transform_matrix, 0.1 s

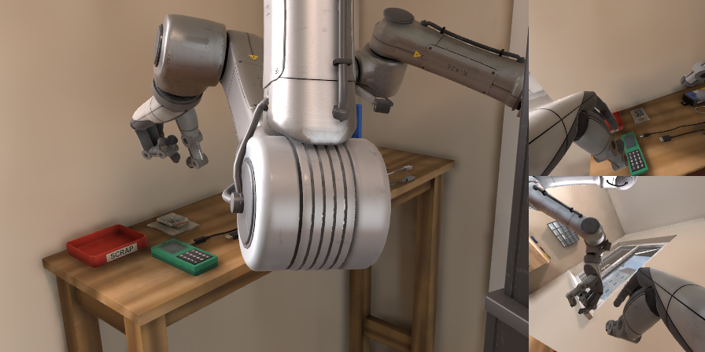R 429 149 256, 23 81 -54, -18 58 80, 15, tips 15 29 134, 17 73 136, 7 47 81, -11 44 71. L 397 278 183, 20 -28 -94, -89 -46 -5, 9, tips 17 -32 122, 18 -69 124, 7 -47 80, -11 -44 71. Base. Camera -461 508 449, 88 -37 -31, -40 -92 -4
right matrix: -0.957 -0.181 0.226 0.429 0.083 0.576 0.813 0.149 -0.278 0.797 -0.536 0.256; gripper: 0.015; thumb: 0.015 0.029 0.134; index: 0.017 0.073 0.136; middle: 0.007 0.047 0.081; ring: -0.011 0.044 0.071
left matrix: 0.420 -0.886 0.197 0.397 -0.841 -0.461 -0.282 0.278 0.341 -0.047 -0.939 0.183; gripper: 0.009; thumb: 0.017 -0.032 0.122; index: 0.018 -0.069 0.124; middle: 0.007 -0.047 0.080; ring: -0.011 -0.044 0.071
base: 0.000 0.000 0.000

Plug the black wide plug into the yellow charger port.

right matrix: -0.957 -0.182 0.228 0.428 0.084 0.576 0.813 0.149 -0.279 0.797 -0.536 0.257; index: 0.016 0.072 0.136
left matrix: 0.419 -0.886 0.199 0.396 -0.841 -0.462 -0.283 0.278 0.343 -0.049 -0.938 0.184; middle: 0.006 -0.047 0.081
base: 0.008 -0.006 -0.095
